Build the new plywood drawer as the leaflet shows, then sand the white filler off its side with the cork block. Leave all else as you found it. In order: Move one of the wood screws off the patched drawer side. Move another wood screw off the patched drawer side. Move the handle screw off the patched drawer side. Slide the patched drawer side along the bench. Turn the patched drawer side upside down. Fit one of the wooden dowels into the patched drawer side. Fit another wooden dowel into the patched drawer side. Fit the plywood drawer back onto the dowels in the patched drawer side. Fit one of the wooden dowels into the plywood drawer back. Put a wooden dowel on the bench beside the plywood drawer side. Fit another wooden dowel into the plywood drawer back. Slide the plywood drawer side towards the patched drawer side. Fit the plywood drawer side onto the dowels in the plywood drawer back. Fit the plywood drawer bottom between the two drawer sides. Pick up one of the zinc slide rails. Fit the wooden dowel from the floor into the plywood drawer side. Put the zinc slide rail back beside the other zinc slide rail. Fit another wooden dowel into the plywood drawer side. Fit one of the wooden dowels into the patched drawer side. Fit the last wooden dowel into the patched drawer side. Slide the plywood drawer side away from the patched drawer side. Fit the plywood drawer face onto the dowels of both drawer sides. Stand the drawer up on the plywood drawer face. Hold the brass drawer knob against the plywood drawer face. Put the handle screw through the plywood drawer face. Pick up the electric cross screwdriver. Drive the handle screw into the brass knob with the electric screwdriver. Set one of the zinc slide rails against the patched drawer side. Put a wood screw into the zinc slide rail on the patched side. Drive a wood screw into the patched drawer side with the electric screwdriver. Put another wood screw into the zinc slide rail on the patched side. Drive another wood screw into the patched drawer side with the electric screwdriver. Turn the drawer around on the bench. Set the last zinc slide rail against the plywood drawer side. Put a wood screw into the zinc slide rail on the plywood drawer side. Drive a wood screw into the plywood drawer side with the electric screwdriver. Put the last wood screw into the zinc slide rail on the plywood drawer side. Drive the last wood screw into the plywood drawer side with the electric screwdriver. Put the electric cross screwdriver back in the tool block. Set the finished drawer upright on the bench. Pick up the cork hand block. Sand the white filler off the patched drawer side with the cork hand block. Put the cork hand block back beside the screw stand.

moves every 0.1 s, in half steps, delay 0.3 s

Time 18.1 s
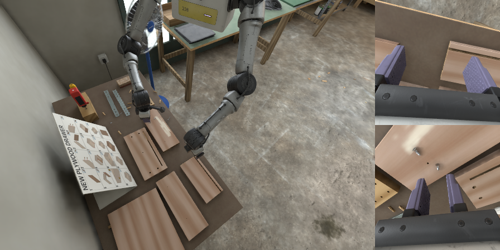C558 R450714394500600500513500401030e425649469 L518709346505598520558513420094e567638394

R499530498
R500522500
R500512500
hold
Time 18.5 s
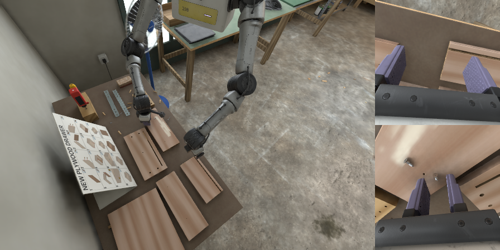C558 R450723393500600500503500400030e429652469 L518709346506598520558513420094e567638394

R500502500500500500470
hold
hold
hold
hold
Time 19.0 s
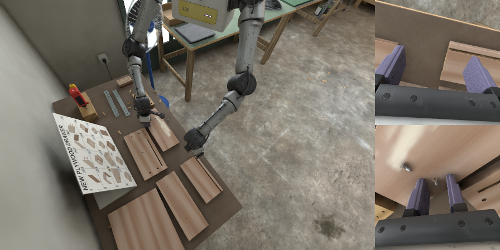C558 R450725393500600500502500400030e431652468 L518709346505598520558513420094e567638394

hold
hold
hold
R500480500
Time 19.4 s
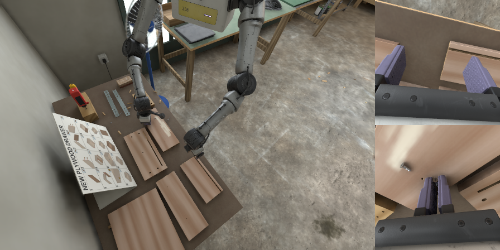C558 R450725393500600500502500400007e431652468 L518709345505598520558513420094e567638394

R495460504500498500500
R468460511499490498500
R442476523499480498500e446484527
R419490535500470500500e436480535
R407496539500464500500
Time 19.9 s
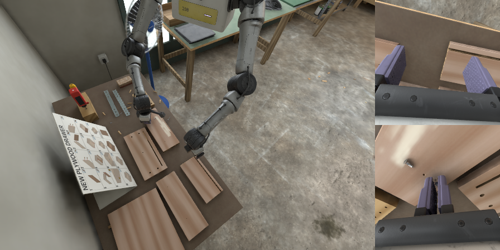C558 R449721394500600500503500400007e428652469 L518709346506598520558513420094e567638394

R402500542500464500500
R400500543500464500500
R402500542500464500500
R402500542500464500500
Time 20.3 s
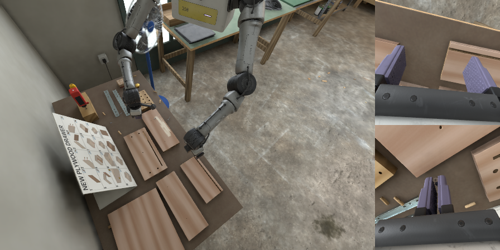C558 R434718400500600499523499403007e416648477 L518709346505598520558513420094e567638394

R402500542500464500500e454472536
R402500542500464500500e459470532
R401500541500472500500e465474530
R401500541500484500500
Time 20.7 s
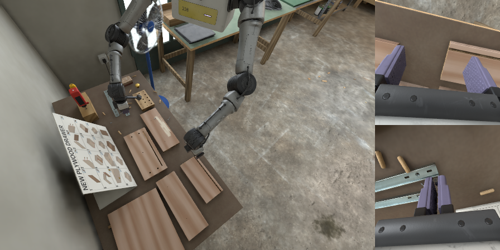C558 R412718409500600499548499412007e405644486 L518709346505598520558513420094e568638394

R402500542501492502500
R402500542
R404502541
R410506539
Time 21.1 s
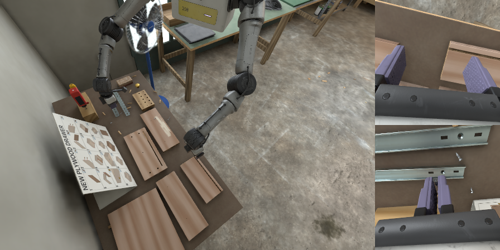C558 R391718418501600499565499424007e397638493 L518709346505598520558513420094e567638394

R442524525
R478544511
R500548500
R503538498
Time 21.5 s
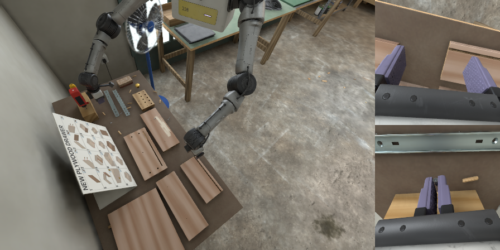C558 R371718427500600500566500425007e394636497 L518709346505598520558513420094e567638394

R499520498
R500508500
hold
hold
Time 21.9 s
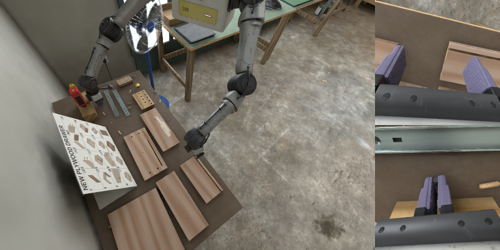C558 R368727428500600500566500425007e398639492 L518709345506598520558513420094e568638394

R500500500499500498512
hold
R498500501500500500500
hold
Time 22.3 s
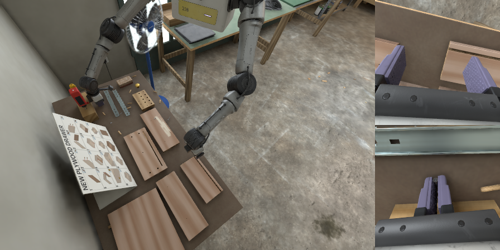C558 R368728428500600500566500425007e399640491 L518709346505598520558513420094e567638394

hold
hold
hold
hold
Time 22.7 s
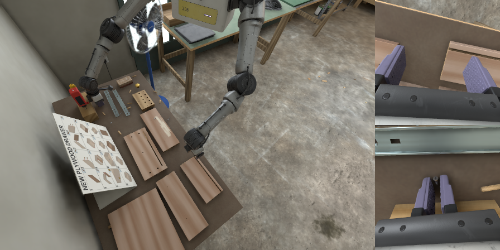C558 R368728428501600500566499425017e399640491 L518709346505598520558513420094e567638394

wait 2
R500486500
R504470499500500500511
R520462493500502500500
R544464485500506500500e481484521
R575476477500510500500
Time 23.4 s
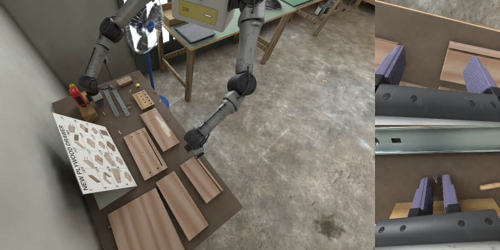C558 R368726428500600500566499425019e398639492 L518709345506598520558513420094e567638394

R595488470500512500500
R605494467502512499500
R607494466502512499500
R605492467500512500500
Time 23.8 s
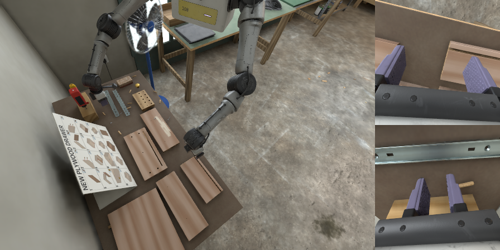C558 R379719425500600499562500422030e395637497 L518709346505598520558513420094e567638394

R605494467500512500500
R605494467500514500500e526516471
R604494466499514498500
R604492466499512498500
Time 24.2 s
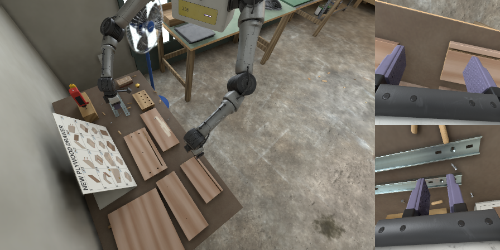C558 R399718419500600500555500417030e398641494 L518709345505598520558513420094e567638394

R604492469502512499500
R605492467500512500500
R605492467500512500500
R605494467500512500500e551516455
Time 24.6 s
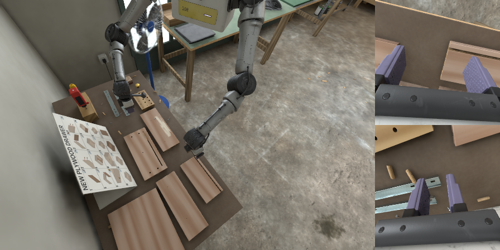C558 R424716411500600499546499411030e405645488 L518709346505598520558513420094e567638394

R601494468500512500500e553512454
R581494472500510500500e547510463
R559496482500508500500e535508474
R530498490
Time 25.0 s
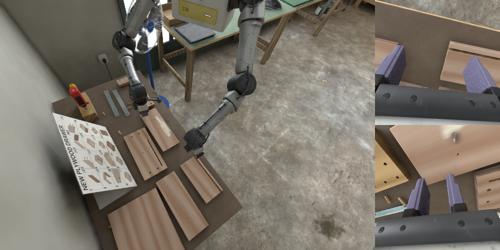C558 R447715404500600499537499407030e415649479 L518709346506598520558513420094e567638394

hold
hold
R498500501
R501502502500498500500
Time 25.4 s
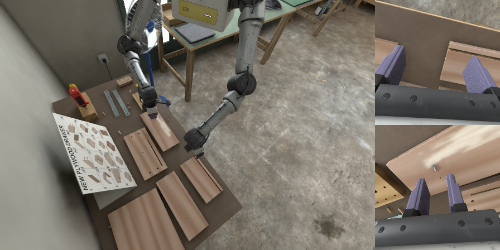C558 R458714400500600499533499406030e423651473 L518709346506598520558513420094e567638394

R498518501500488500500
R497536502502478499500
R498542501502478499500
R500536500500482500500
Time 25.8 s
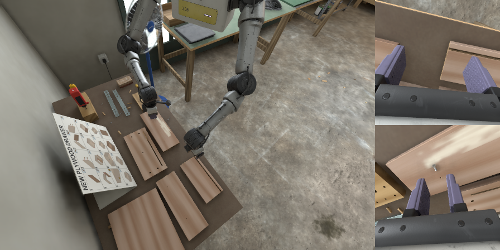C558 R458714400500600499534499406030e423651473 L518709346505598520558513420094e567638394

R501530502
R498524501500496500500
R498514501
R500504500
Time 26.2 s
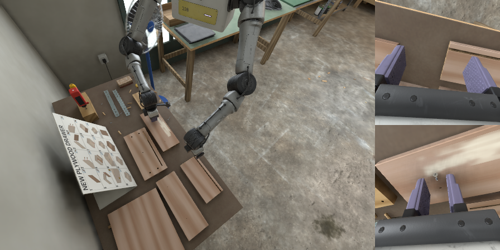C558 R457723400500600500548500412030e426652472 L518709346506598520558513420094e567638394

hold
R500502500500500500470
hold
hold
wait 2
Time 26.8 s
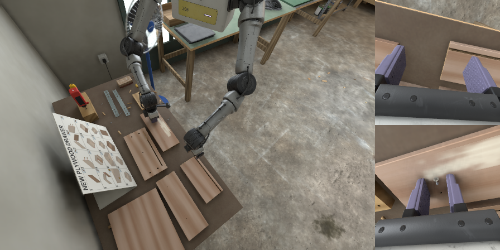C558 R457725401500600500549500413030e427653472 L518709346505598520558513420094e567638394

hold
hold
hold
hold
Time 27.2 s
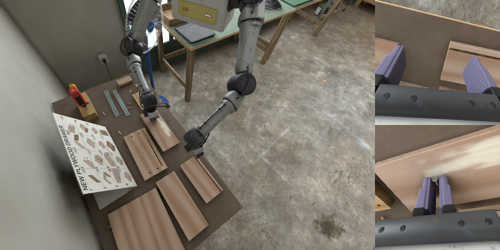C558 R457725401500600500549500413007e427653472 L518709346505598520558513420094e567638394

hold
R500482500
R495462504
R470462510
R444478521
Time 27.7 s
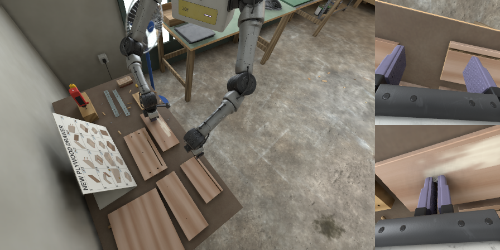C558 R457725401500600500549500413006e427653472 L518709346505598520558513420094e567638394

R421492531e444484536
R408500537e442482543
R401502538e446482547
R400504539e450482547
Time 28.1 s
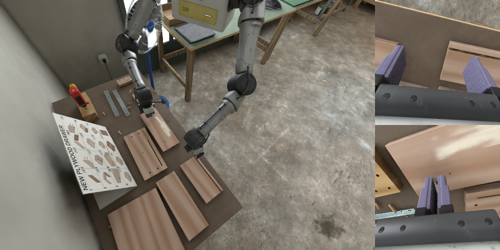C558 R449718404500600500549500413006e420651476 L518709345505598520558513420094e567638394

R401506538
R401506538
R402504539
R402504539
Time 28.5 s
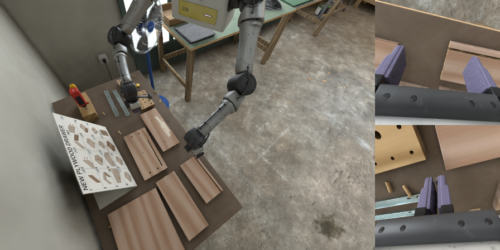C558 R428719412500600500549500413006e408647485 L518709346505598520558513420094e567638394

R400504539
R401504538
R401504538e473476527
R402504539e475476523
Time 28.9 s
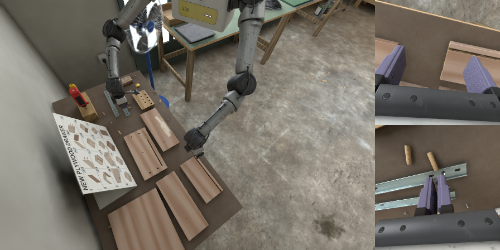C558 R407720420500600500549500413006e400643495 L518709346505598520558513420094e567638394

R401502538
R401504538
R401504538
R406506537
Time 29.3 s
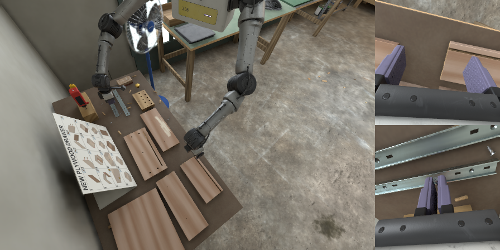C558 R386721429500600500549500413006e395639501 L518709346505598520558513420094e567638394

R429512528
R456520518
R482528509
R495532504
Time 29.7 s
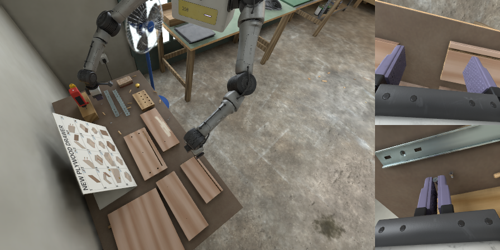C558 R365722437501600500549500413006e393636502 L518709346505598520558513420094e567638394

R500522500
hold
hold
hold
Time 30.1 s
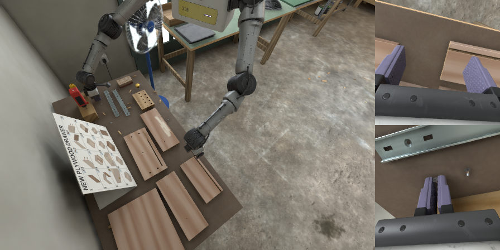C558 R361728438500600501549500413006e395638499 L518709346505598520558513420094e567638394

R501500502500502500512
hold
R500500500500500500500
hold
hold
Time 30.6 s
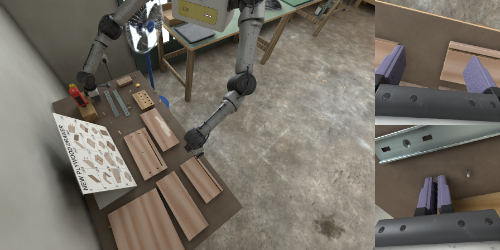C558 R361728438500600500548500413006e396639498 L518709345505598520558513420094e567638394

hold
hold
hold
hold
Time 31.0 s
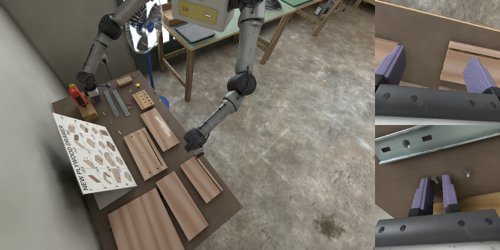C558 R361728438500600500548500413018e396639498 L518709345505598520558513420094e567638394

hold
hold
hold
hold
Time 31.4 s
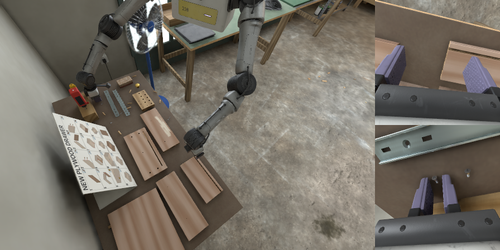C558 R361728438500600500548500413018e396639498 L518709346505598520558513420094e567638394

hold
hold
R500486500
R504472499500500500506
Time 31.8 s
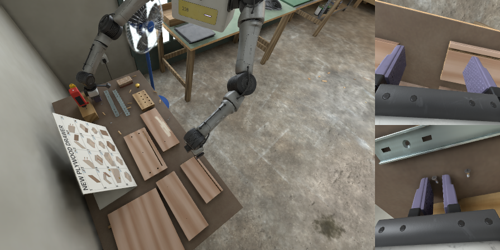C558 R361728438500600500548500413018e396639498 L518709346505598520558513420094e567638394

R516464495500496500500
R537466490500494500500
R569478479500488500500e489488518
R591490473500484500500
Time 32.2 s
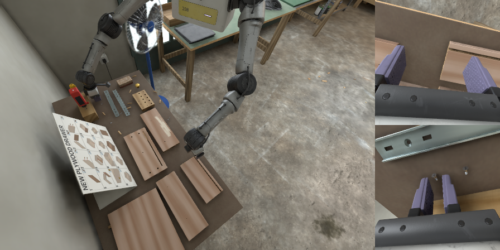C558 R361725438500600500548500413018e394637500 L518709345505598520558513420094e567638394

R600496471500484500500
R601498473500484500500
R602498470499482498500
R602498470500482497500
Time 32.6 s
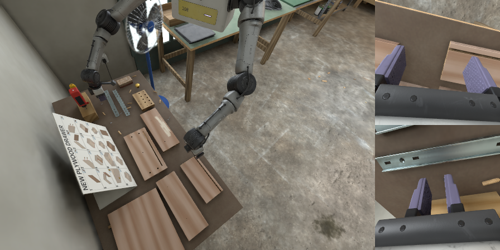C558 R374720434500600500556500417024e392635504 L518709346505598520558513420094e567638394

R602498470502484499500
R602498470500484500500e519514471
R601498473500482500500
R600496471500482500500
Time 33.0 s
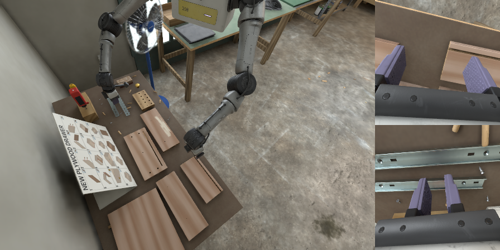C558 R394719429500600500564500423024e395639502 L518709346505598520558513420094e567638394

R602496470500484500500
R602496470500484500500
R602496470500482500500
R600498471499482498500e540516453
